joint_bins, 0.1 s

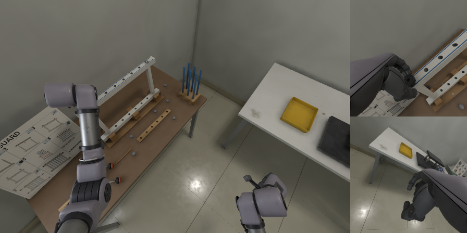R joints -29 5 131 -30 -86 66, 261 -379 205, 0 0 -100, 42 -91 0, 17, tips 15 24 109, 23 69 110, 5 44 74, -11 40 66, -27 37 60. L joints 39 3 82 -17 -89 30, 648 345 360, 2 -2 -100, -81 -58 -1, 41, tips 15 -19 124, 23 -75 126, 5 -75 126, -11 -40 66, -27 -37 59. Torso joints 546. Base. Head -6 60. Camera 226 -7 923, 50 -6 -87, -11 -99 0

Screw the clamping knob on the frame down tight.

128 128 128 128 128 128 46 128 128 128 128 128 128 128 128 128 128 128 128 128 128 128 137 124 108 109 118 166 109 128 128 128 128 128 128 128 128 128 128 128 128 128 128 128 128 128 128 128 128 128
